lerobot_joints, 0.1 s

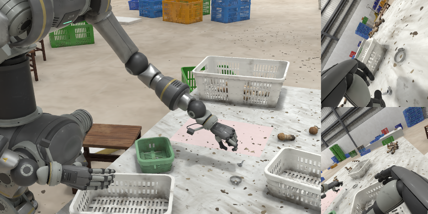R joints 9 51 -10 106 -11 24 117, 510 -227 211, 17 92 -35, 98 -19 -2, 81, tips 13 -10 103, 18 89 104, 3 90 105, -11 90 102, -24 88 86. L joints 68 26 -35 58 22 -10 -8, 799 252 67, 37 17 -91, -84 47 -26, 14, tips 14 -21 91, 14 -58 92, 6 -36 62, -8 -34 55, -18 -33 50. Torso joints 37. Camera 1031 -1053 791, -34 86 -38, 93 35 -3
{"right_j1.pos": 9.1, "right_j2.pos": 50.7, "right_j3.pos": -9.6, "right_j4.pos": 105.9, "right_j5.pos": -11.2, "right_j6.pos": 24.1, "right_j7.pos": 117.3, "right_grip.pos": 100, "right_thumb_x.pos": 12.5, "right_thumb_y.pos": -10.3, "right_thumb_z.pos": 103.3, "right_index_x.pos": 17.7, "right_index_y.pos": 89.0, "right_index_z.pos": 104.3, "right_middle_x.pos": 3.3, "right_middle_y.pos": 89.6, "right_middle_z.pos": 105.3, "right_ring_x.pos": -10.5, "right_ring_y.pos": 89.9, "right_ring_z.pos": 102.2, "right_little_x.pos": -23.7, "right_little_y.pos": 87.8, "right_little_z.pos": 85.8, "left_j1.pos": 67.8, "left_j2.pos": 25.9, "left_j3.pos": -35.3, "left_j4.pos": 58.2, "left_j5.pos": 21.7, "left_j6.pos": -10.4, "left_j7.pos": -7.6, "left_grip.pos": 17, "left_thumb_x.pos": 14.5, "left_thumb_y.pos": -20.7, "left_thumb_z.pos": 90.7, "left_index_x.pos": 14.0, "left_index_y.pos": -58.1, "left_index_z.pos": 91.9, "left_middle_x.pos": 5.6, "left_middle_y.pos": -36.2, "left_middle_z.pos": 62.0, "left_ring_x.pos": -7.9, "left_ring_y.pos": -34.0, "left_ring_z.pos": 55.3, "left_little_x.pos": -17.5, "left_little_y.pos": -32.7, "left_little_z.pos": 49.9, "t1.pos": 37.0}

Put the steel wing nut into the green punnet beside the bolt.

{"right_j1.pos": 9.1, "right_j2.pos": 50.7, "right_j3.pos": -9.6, "right_j4.pos": 105.9, "right_j5.pos": -11.2, "right_j6.pos": 24.1, "right_j7.pos": 117.3, "right_grip.pos": 100, "right_thumb_x.pos": 12.5, "right_thumb_y.pos": -10.3, "right_thumb_z.pos": 103.3, "right_index_x.pos": 17.8, "right_index_y.pos": 89.0, "right_index_z.pos": 104.3, "right_middle_x.pos": 3.3, "right_middle_y.pos": 89.6, "right_middle_z.pos": 105.3, "right_ring_x.pos": -10.6, "right_ring_y.pos": 89.9, "right_ring_z.pos": 102.2, "right_little_x.pos": -23.7, "right_little_y.pos": 87.8, "right_little_z.pos": 85.8, "left_j1.pos": 70.2, "left_j2.pos": 24.7, "left_j3.pos": -36.6, "left_j4.pos": 54.3, "left_j5.pos": 22.2, "left_j6.pos": -10.0, "left_j7.pos": -8.0, "left_grip.pos": 17, "left_thumb_x.pos": 14.5, "left_thumb_y.pos": -20.3, "left_thumb_z.pos": 90.4, "left_index_x.pos": 13.9, "left_index_y.pos": -58.1, "left_index_z.pos": 91.9, "left_middle_x.pos": 5.6, "left_middle_y.pos": -36.3, "left_middle_z.pos": 61.8, "left_ring_x.pos": -8.0, "left_ring_y.pos": -34.0, "left_ring_z.pos": 55.3, "left_little_x.pos": -17.8, "left_little_y.pos": -33.1, "left_little_z.pos": 49.6, "t1.pos": 37.0}
